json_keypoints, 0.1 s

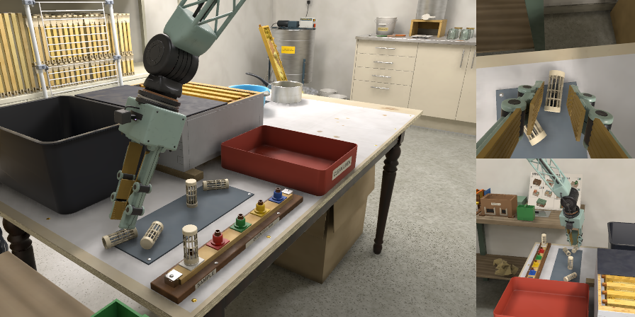R 854 572 831, 9 40 -91, 98 -22 0, 38. Camera 219 1003 1250, 56 -74 -37, -79 -61 0
{"arm": {"points": [843.6, 524.0, 940.7, 826.3, 578.1, 831.1, 882.6, 565.3, 831.1]}}

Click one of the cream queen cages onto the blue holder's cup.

{"arm": {"points": [843.4, 525.4, 934.5, 826.4, 579.5, 824.9, 882.7, 566.7, 825.1]}}
